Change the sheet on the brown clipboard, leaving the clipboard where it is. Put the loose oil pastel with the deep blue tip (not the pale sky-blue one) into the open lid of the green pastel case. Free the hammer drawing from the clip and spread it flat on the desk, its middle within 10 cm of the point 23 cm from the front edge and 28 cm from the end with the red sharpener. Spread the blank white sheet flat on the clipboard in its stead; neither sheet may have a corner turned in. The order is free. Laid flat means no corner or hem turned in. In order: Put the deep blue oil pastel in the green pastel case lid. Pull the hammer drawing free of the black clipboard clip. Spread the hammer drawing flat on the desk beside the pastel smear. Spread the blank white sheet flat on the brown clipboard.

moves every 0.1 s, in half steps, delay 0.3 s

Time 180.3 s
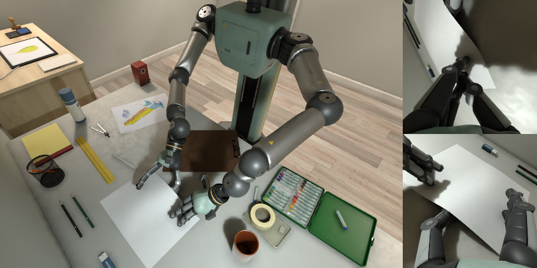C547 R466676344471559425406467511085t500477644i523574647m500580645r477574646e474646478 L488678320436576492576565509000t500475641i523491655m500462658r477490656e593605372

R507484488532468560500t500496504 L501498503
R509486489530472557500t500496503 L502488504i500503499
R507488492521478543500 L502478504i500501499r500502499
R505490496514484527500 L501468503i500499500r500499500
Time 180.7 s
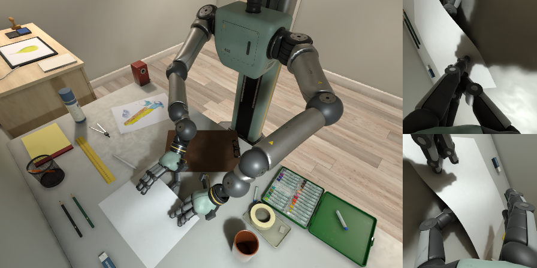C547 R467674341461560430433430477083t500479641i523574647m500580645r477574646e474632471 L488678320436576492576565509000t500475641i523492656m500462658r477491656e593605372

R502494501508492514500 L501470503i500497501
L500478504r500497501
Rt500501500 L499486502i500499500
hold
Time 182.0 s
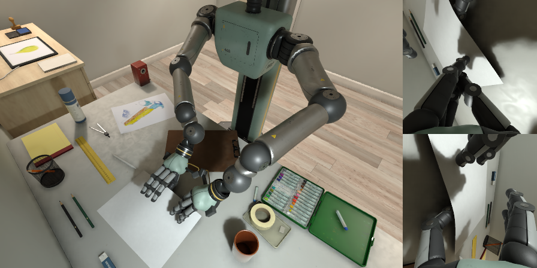C547 R468671339453557433466418454084t500477644i523574647m500579645r477574646e479624465 L488671320436577492576564510000t500474640i523491655m500464657r477491656e594602372

Ri500478502m500478504r500478502 Lt500492493
Rt500501500i500478500m500478502r500478500 Lt500489492
Ri500479499m500478501r500479499
Ri500479498m500478499r500479497 Lm500519499
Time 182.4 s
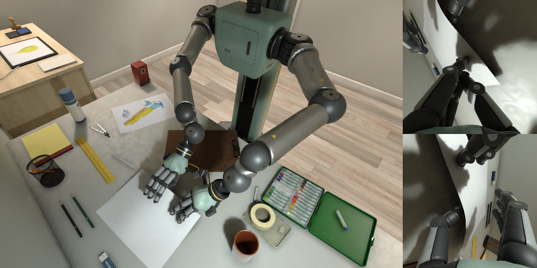C547 R468671339453557433466418454048t500493643i523552652m500558651r477552652e479624465 L488671320436577492576564510000t500475640i523491655m500465657r477491656e594602372

Ri500479496m500479498r500479496 Lt500489492
Ri500480495m500479496r500481495
Rm500480495 Lt500490493
Rm500485495 Lm500521499
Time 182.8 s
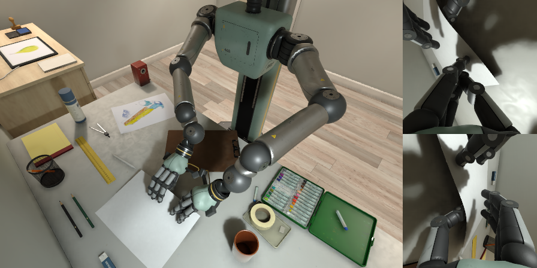C547 R468671339453557433466418454022t500494643i523528652m500534653r477527651e479624465 L488671320436577492576564510000t500475640i523491655m500465657r477491656e594602372

Rm500489495 Lt500489493
Rm500492495r500499500
Rm500493495 Lt500490493m500521499
Rm500492495
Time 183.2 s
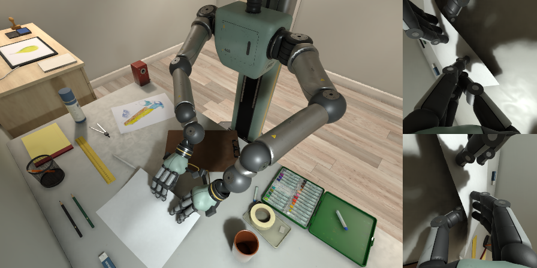C547 R468671339453557433466418454000t500494643i523509647m500511649r477509647e479624465 L488671320436577492576564510000t500474640i523491655m500464657r477491656e594602372

Rm500492495 Lm500521499
L501498503m500522499
hold
Rt500500501m500491495
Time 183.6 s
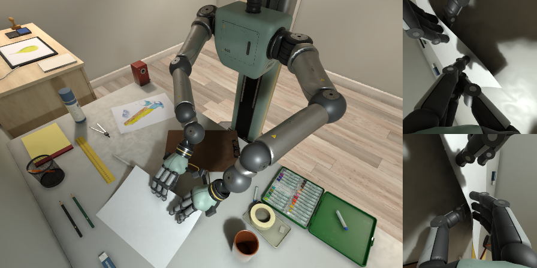C547 R468671339453557433466418454000t500494643i523508647m500509647r477509647e479624465 L488671320436577492576564510000t500474640i523491655m500462658r477491656e594602372

hold
L502496504
L506486501
L514472496
L528446491
R501496503 L542424487
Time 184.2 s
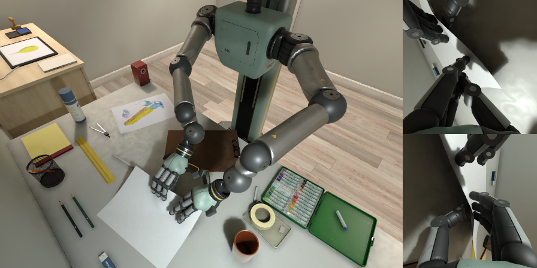C547 R468671339453557433466418454000t500494643i523508647m500510646r477509647e479624465 L489671321436577492576564510000t500474640i523491655m500462658r477491656e594602372

R502488504 L554412490500504500500
R501478505499498502500 L564414498500508500500
R504460509495498504500 L575428514500514500500
R508442509490498506500 L583442532500522500500t500492494m500521498e563474511
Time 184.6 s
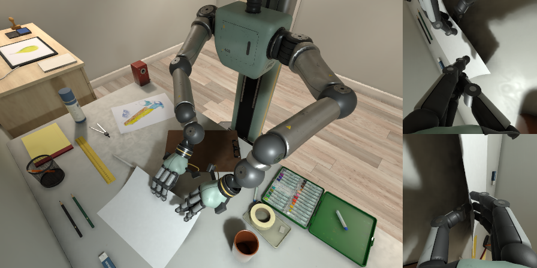C547 R468671339453557433466418454000t500494643i523508647m500510646r477508647e479624465 L496659318436576492576564509000t500474640i523491655m500462658r477491656e599597372

R515424514485496510500e468482511 L590452543500526500500t500493495m500520498e564478517
R518414517481496512500e461476515 L595458551501530498500e566484518
R522412526480492514500e456480520 L594464553501530498500t500493494m500519499
R525416536481488512500e447476527 L594464553501530498500t500494494m500519499
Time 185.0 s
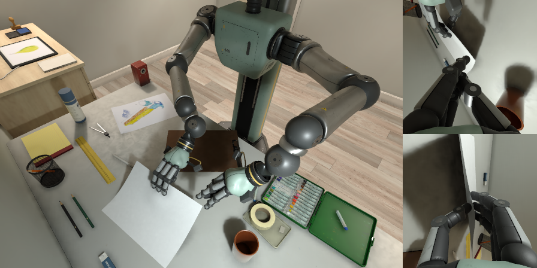C547 R469662340452552430470415457000t500494643i523508647m500510646r477508647e475623467 L513644322435576500576565499000t500474640i523491655m500464657r477491656e612591374

R531424550482480511500e435478541 L585466549500528500500t500494493
R536430565483472509500e427480554 L576470544500526500500t500493492m500518500
R540444579487466506500e422484566 L554478534501520498500e518488508
R543458585491464504500e425482572 L531486523501512498500t500490490m500516500e506486506
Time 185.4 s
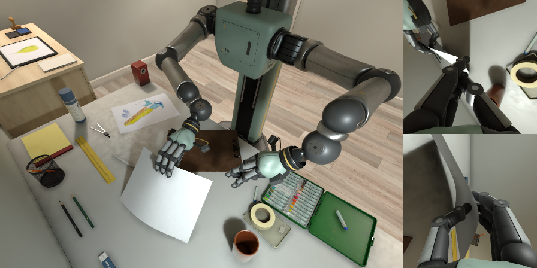C547 R475643346454537420481407468000t500495643i523508647m500510646r477508647e464618472 L533637333437576513575565483000t500475640i523491655m500465657r477491656e627588379

R544474591495458501500e430484580 L515494511501506498500t500490490m500514500
R547488594497454501500e436488586 L504498505t500490491m500514500
R544504591499456502500e446498584 L495504509t500489490m500512499
R541514584500460500500e456504579 L484510519t500490491
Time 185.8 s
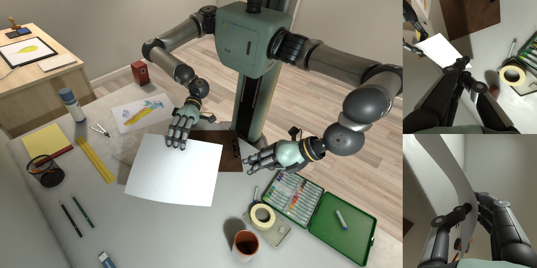C547 R484632363474528408492404473000t500495643i523508647m500510646r477508647e447614486 L543633339439576521572565474000t500478640i523491655m500465658r477491656e633587382

R530532571502470501500e469512565 L470524536t500488490m500511499
R519548555504480500500e485522545 L455538550t500489491m500512499
R510558543506490501500e489526535 L443548562t500487489m500511498
R504564537507496500500e497528526 L436552569t500487490
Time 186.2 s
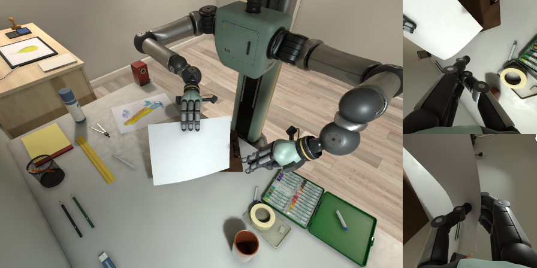C547 R494634381503528404501404472000t500495643i523508647m500510646r477508647e435613504 L541635341439577522572564474000t500480641i523491655m500465658r477491656e634587382

R502560536507500500500e497522521 L436552569t500490492m500508497
R501536526506500501500e496512514 L458534548t500491492m500511497
R500512512 L485512521m500514498
Lt500493493m500511499
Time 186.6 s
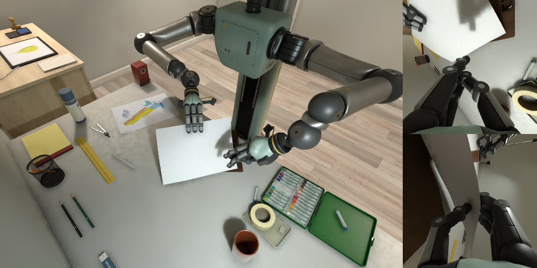C547 R496647390509532406503405468000t500495643i523508647m500510646r477508647e432618512 L529645354440577522572564474000t500477639i523491655m500467657r477491656e635591382

hold
Lm500511500
L498498503t500493493
hold
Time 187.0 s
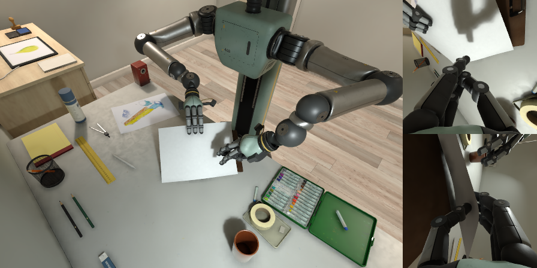C547 R496650392509535407504406466000t500494643i523508647m500511646r477508647e432620514 L525649358439577522572564474000t500475637i523491655m500467656r477491656e634592381

hold
Lm500511500
Lt500493493m500510500
Lt500493492
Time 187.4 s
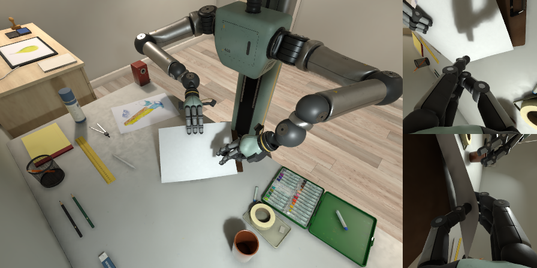C547 R496650392509535407504406466000t500494643i523508647m500511646r477508647e432619514 L525649358439576522572564474000t500476637i523491655m500467656r477491656e634592381

Lt500492492m500512499
Lt500493493m500510500
R500500504 Lt500492492m500510500
R500504507500502500500 Lt500492493m500511499
R501512514503504499500 L500500504m500511499
R503522523505506499500 L494504510t500493494m500510499
R503532530507508500500 L483512520t500492493
R502540536509510501500 L468524535t500493494m500511498
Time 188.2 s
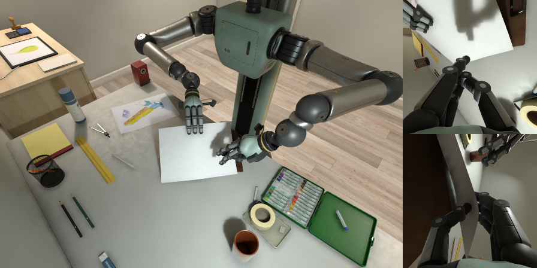C547 R496651393508535407503406465000t500494643i523508647m500511646r477508647e432620515 L525649358439576522572564474000t500476637i523491655m500468657r477491656e634592381

R503540539511510502500e502512504 L457534547t500491493m500510499
R504538537512510500500e501510503 L451542552t500493494
R503534534510508499500e502510504 L454548552
R503534534512504500500e501508505 L460548544t500492492m500510500
